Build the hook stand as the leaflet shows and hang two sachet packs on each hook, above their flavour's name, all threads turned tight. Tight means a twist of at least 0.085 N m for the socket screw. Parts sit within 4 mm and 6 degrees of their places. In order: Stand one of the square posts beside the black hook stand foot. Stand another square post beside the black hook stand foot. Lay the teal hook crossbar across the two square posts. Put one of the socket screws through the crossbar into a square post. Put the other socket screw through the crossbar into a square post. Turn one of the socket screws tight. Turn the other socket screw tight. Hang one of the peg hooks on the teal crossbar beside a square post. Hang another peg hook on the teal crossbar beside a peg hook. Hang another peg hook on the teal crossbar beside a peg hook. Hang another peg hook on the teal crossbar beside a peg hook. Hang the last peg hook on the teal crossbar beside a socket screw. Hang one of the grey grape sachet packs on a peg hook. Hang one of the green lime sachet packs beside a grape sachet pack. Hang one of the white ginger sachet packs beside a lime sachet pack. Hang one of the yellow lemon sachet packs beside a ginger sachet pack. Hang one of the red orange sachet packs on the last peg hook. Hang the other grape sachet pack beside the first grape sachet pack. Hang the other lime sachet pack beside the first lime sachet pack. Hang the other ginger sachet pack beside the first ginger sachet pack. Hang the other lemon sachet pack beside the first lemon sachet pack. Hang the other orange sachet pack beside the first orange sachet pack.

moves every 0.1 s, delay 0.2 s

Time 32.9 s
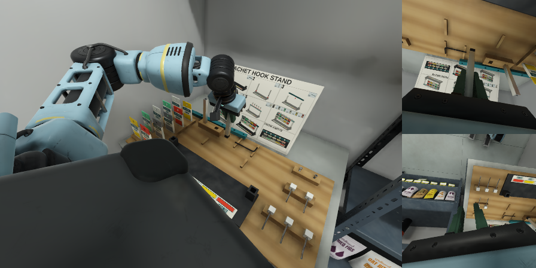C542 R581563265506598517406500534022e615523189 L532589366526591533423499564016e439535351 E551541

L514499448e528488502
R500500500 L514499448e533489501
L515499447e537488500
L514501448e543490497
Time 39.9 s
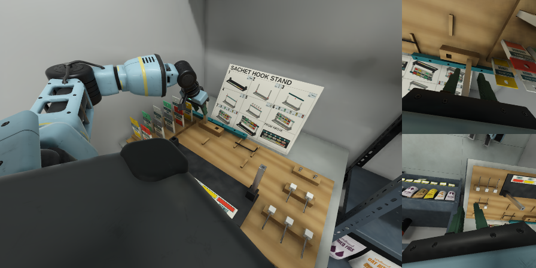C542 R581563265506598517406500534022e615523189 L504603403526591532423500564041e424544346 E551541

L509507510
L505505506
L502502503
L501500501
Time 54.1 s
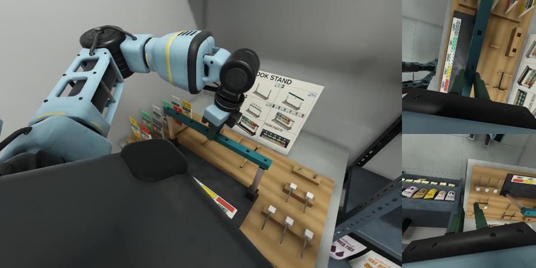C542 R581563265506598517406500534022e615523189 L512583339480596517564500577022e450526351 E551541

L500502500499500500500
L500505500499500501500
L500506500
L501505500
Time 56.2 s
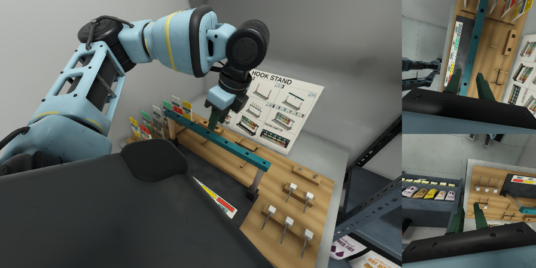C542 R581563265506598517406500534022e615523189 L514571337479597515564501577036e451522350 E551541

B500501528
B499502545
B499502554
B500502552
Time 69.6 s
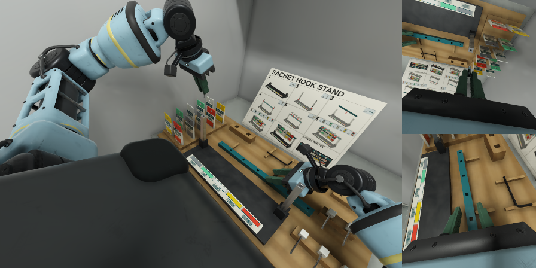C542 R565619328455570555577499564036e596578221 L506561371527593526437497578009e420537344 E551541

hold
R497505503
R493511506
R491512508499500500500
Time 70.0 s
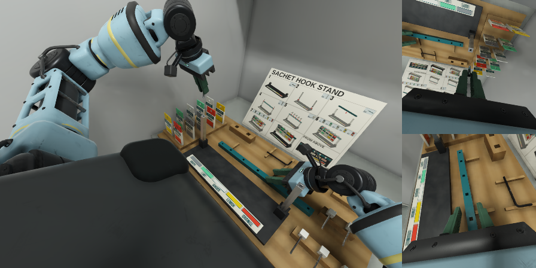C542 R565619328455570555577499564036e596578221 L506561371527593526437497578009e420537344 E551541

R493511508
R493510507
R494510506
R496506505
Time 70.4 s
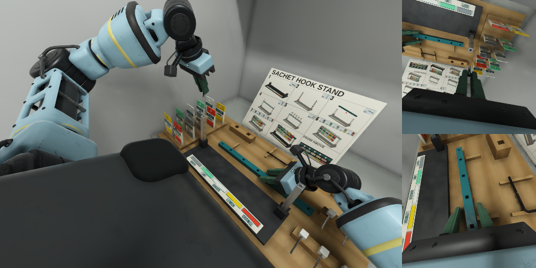C542 R562624332455571555577500564036e592579224 L506561371527593526437497578009e420537344 E551541

R498503503
hold
hold
R500500500500500500464
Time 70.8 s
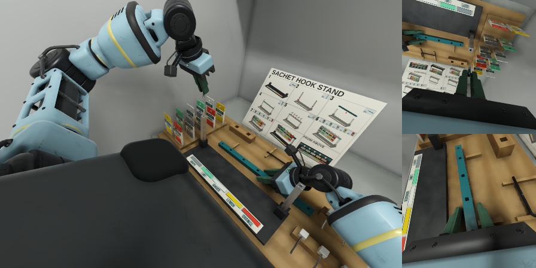C542 R560626333455571555577500564036e589580226 L506561371527593526437497578009e420537344 E551541

hold
hold
hold
hold
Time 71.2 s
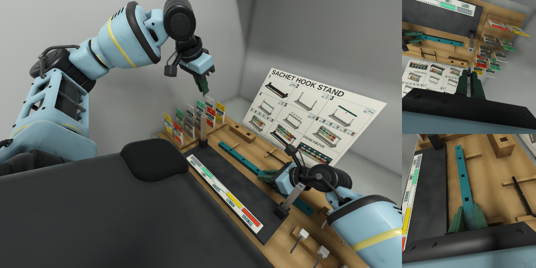C542 R560626333455571555577500564021e589580227 L506561371527593526437497578009e420537344 E551541

hold
R500494500
R500485500
R499472501
R499463502
R499458502
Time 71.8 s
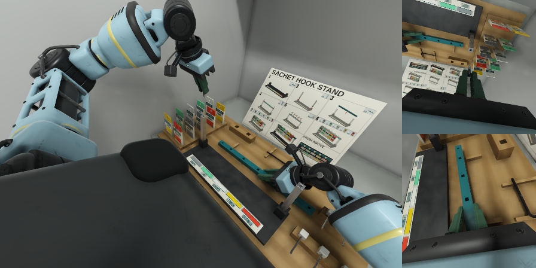C542 R560623333455571554577500564021e590579226 L506561371527593526437497578009e420537344 E551541

R499455502
R498454502
R498454502
R498454503
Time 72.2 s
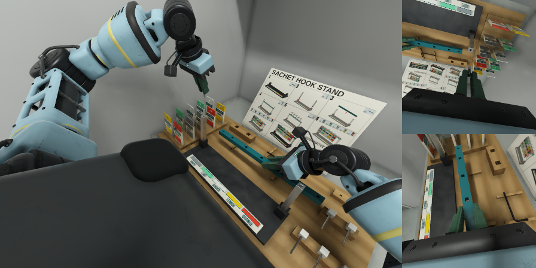C542 R560606334455571554577500564021e593571228 L506561371527593526437497578009e420537344 E551541

R496454502
R491458500
R483463498
R472477495501501500500
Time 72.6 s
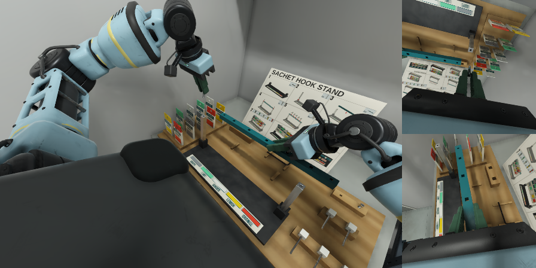C542 R559586335455571554577500564021e594560230 L506561371527593526437497578009e420537344 E551541

R464491492
R463500490500501501500
R466503491500501501500
R479510495
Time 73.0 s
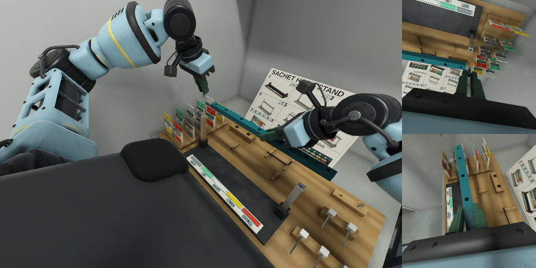C542 R548576333456571555578499563021e595554231 L506561371527593526437497578009e420537344 E551541

R491514498
R498511499 L500500500
hold
R501499500
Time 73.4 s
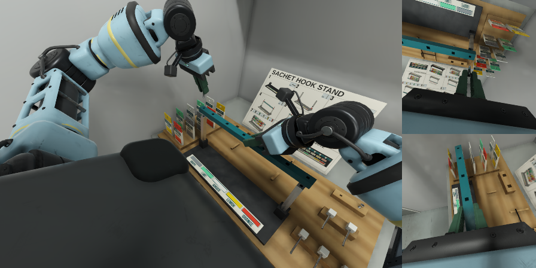C542 R538579331456571556578500562021e594556231 L506561371527593526437497578009e421537344 E551541

hold
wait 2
R500503500
R500506500
R500506500
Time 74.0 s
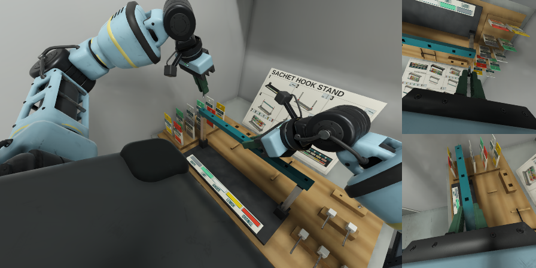C542 R538580330456571556578500562021e594557231 L506561371527593526437497578009e420537344 E551541

R500505500
hold
R500501500500500501500
hold
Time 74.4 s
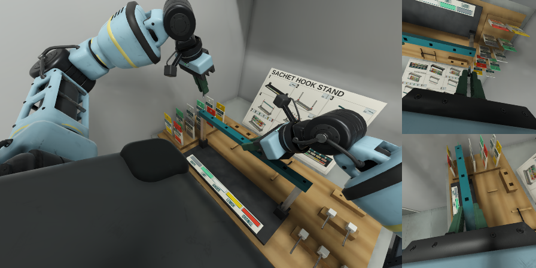C542 R538583331456571556578500562021e594558231 L506561371527593526437497578009e420537344 E551541

L500500500
R500502500500500500516
R500501500
hold
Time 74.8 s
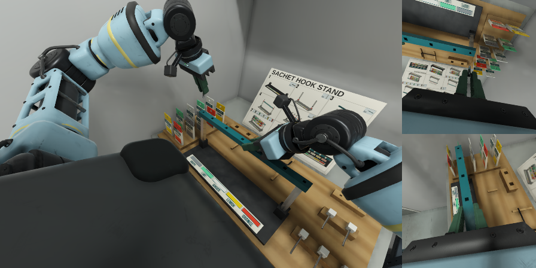C542 R538583331456571555578500562021e594558231 L506561371527593526437497578009e420537344 E551541

hold
R500499500
hold
hold
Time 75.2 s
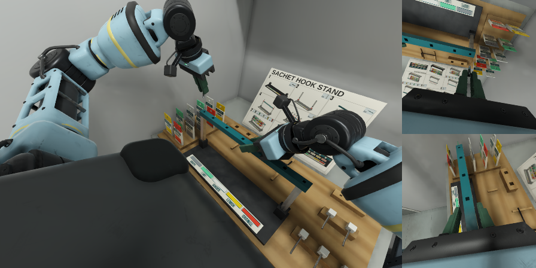C542 R538583331456571555578500562037e594558231 L506561371527593526437497578009e420537344 E551541

R501497499
R502492497
R504483494
R507475492
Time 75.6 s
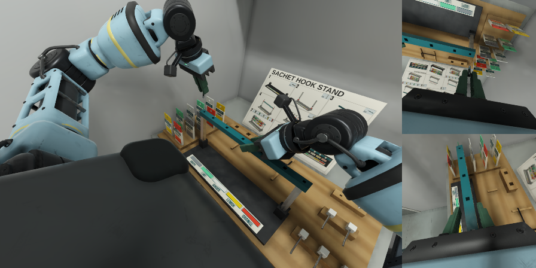C542 R538582330456571555578500562037e594558231 L506561371527593526437497578009e420537344 E551541

R511467490499499499500
R515465488497496497500 L500501500
R521476488496492494500 L500506500
R527491489494489491500 L500512500
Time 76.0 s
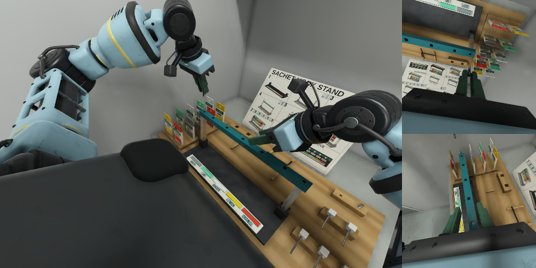C542 R542570326456572554577500563037e597553229 L506561371527593526437497578009e420537344 E551541

R530500490493487489500 L500515500
R530502490493487489500 L500514500
R530503490493487490500 L500514500499500499500
R530503490493487490500 L500514500
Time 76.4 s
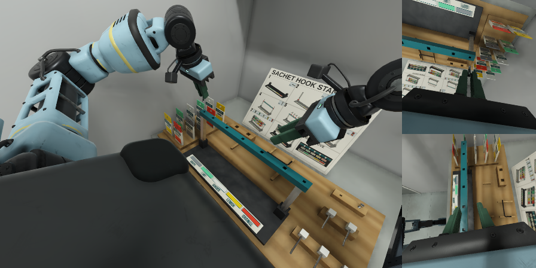C542 R553566321459582540565496576037e597545229 L506566371527593526437497578009e419538344 E551541

R530502490492487489500 L500515500
R530503490492487489500 L500514500
R530503491493487489500 L500508500
R530504491494487489485 L500503500
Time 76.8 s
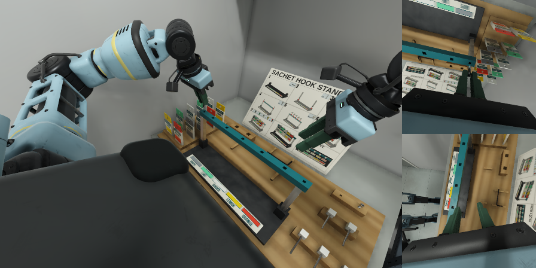C542 R566567317466591523549496587037e595540230 L506573371528593525437498577009e418540343 E551541

R530506491496487489500
R530508491497487488500
R530511492498486488500
R528513493499486489500
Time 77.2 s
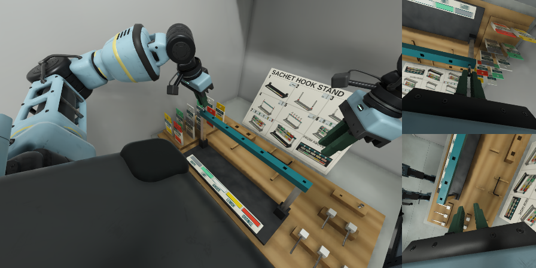C542 R580570313478597510530497595022e593535232 L506574371528593525437498578009e417541343 E551541

R527516493500486489500
R527517494501486489500
R527517494502486489500
R525517495502486490500
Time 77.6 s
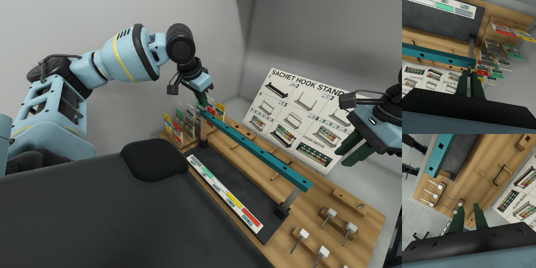C542 R592576310493600506508494600022e594535231 L506574371528593525437498578009e417541343 E551541

R525518495502485490500
R526518495502485489500
R526517495502486489500
R525517495502486490500
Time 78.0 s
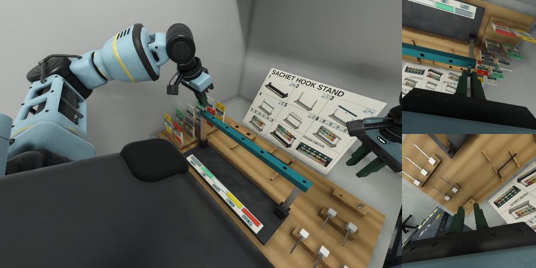C542 R603584308507599510485492598022e599538227 L506574371528593525437498578009e417541343 E551541

R526518495502485490500
R525517495502485490500
R525517495502486490500
R525518496502486489500
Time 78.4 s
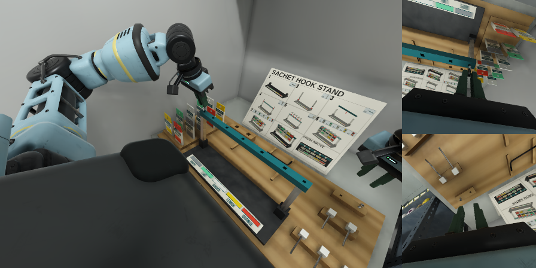C542 R614591306520597516462493592022e604541221 L506574371528593525437498578009e417541343 E551541

R525523496502486489500
R523529496502487491500
R516540497501491494500
R508544499501495497500
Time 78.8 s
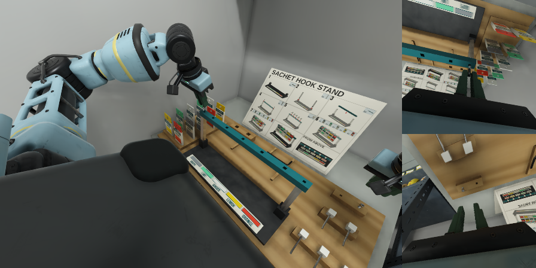C542 R625600304531592524443498582022e608545214 L506574371528593525437498578009e417541343 E551541

R502530500
hold
hold
R499500500
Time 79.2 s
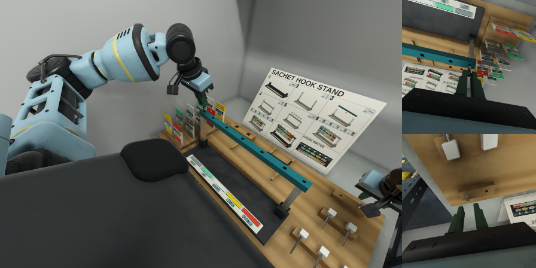C542 R628614303533590527437500578022e609553212 L506574371528593525437498578009e417541343 E551541

R500502500 L501501500
R500507501 L502503501
R500513501 L503505502
R500515500 L502505502
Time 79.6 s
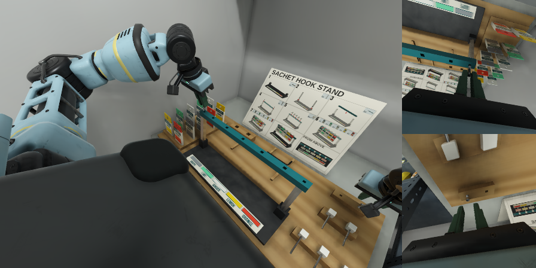C542 R628615303533590527438500578022e609553212 L506574371528593525437498578009e417541343 E551541

R500512500 L500504501
R500507500 L499504500
R500504500 L500505500
hold
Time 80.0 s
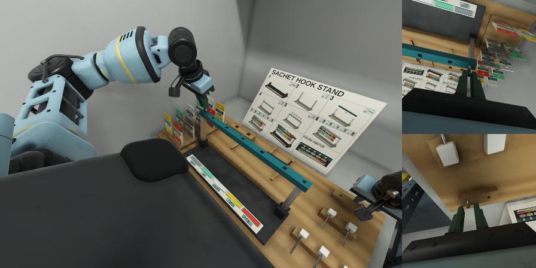C542 R628620304533591527438500578022e608556213 L507576372528593525437498578009e418541343 E551541

R500501500
R500500500500500500478
hold
R500500500
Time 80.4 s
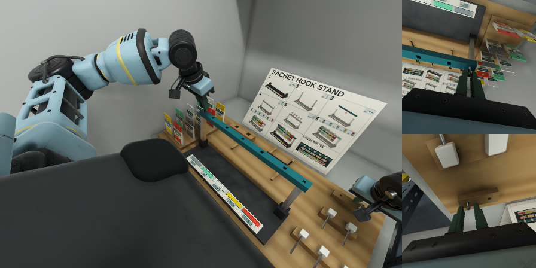C542 R628621304533590527438500578020e608557213 L507577372528593525437498578009e418541343 E551541

hold
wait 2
R500492500 L500504500
R499482500 L500507500
R495469499 L499506499
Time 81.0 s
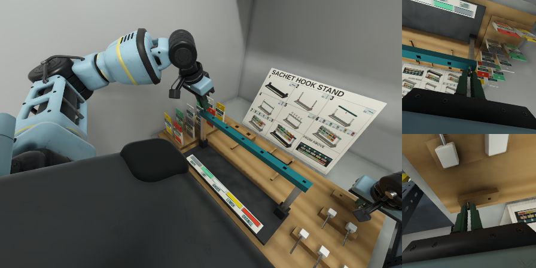C542 R628621304533591527438500578008e608557213 L507577372528593525437498578009e418541343 E551541

R490460499 L498503499
R483455498 L498501499
R476456498 L498501499
R474457498 L499502499
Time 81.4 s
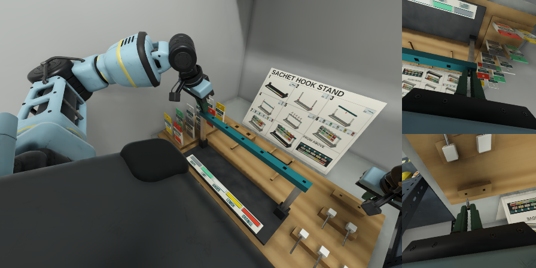C542 R626609303533590527438499578008e609550212 L507579371528593525437498578009e417542343 E551541

R474457498 L499503500
R474457498 L500503500
R473457498 L500502500
R470458498499499500500 L500500500
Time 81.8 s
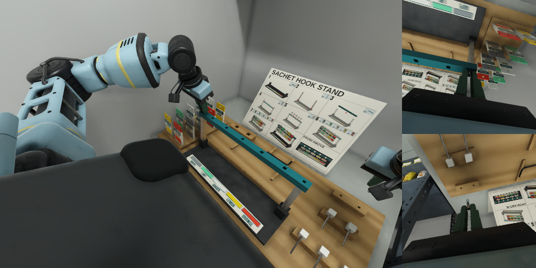C542 R615590302533590527438499578008e610540211 L506580371528593525437498578009e417542343 E551541

R467462498500496500500 L500499500500500500510
R461470498500491500500 L500499500500500500509
R456478497500487500500
R455488497499485500500
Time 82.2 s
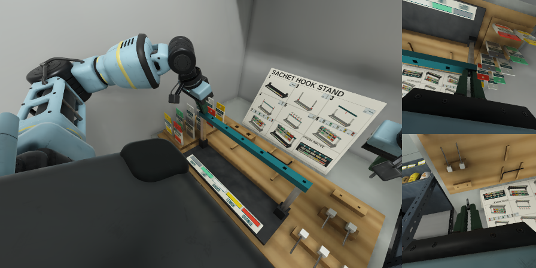C542 R602572301533590528436500576008e607530213 L506581371528593525437498578010e417542343 E551541

R456495498499483500500
R456499499500482501500
R457501498500483501500 L500499500
R461505498500484501500 L500495500498500502500
